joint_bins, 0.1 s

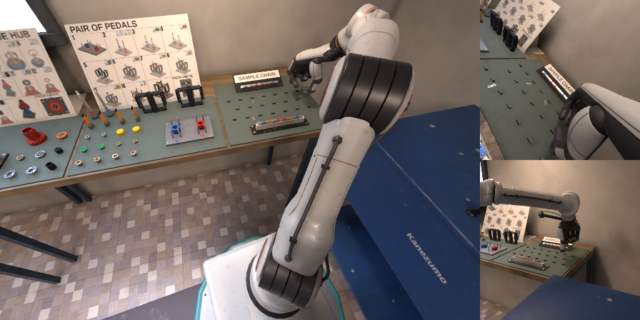R joints 45 25 75 15 78 -93, 605 -371 52, 2 6 -100, 96 26 3, 6, tips 24 47 155, 25 87 157, 9 62 106, -14 57 93, -30 56 84. Torso joints 251. Base. Camera 12 109 510, 59 -21 -78, -36 -93 -1

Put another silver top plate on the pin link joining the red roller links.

129 143 106 121 142 122 12 128 128 128 128 128 128 128 128 128 128 128 128 128 128 128 128 128 128 128
